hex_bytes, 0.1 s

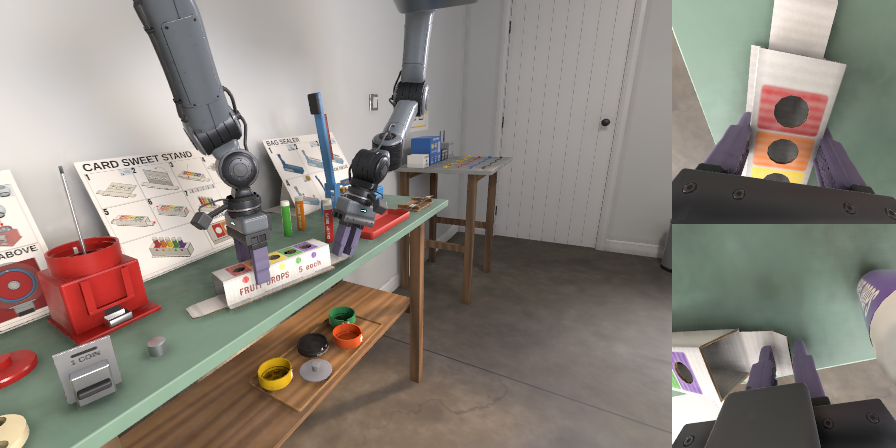R -2 304 780, -36 92 -15, 73 37 57, 22. L -181 285 643, 3 100 1, -61 1 79, 62. Base. Camera 1176, -2 29 96, 100 6 0

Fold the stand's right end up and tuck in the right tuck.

8097D07F183A7E580FC418008008008008008006FF800800800
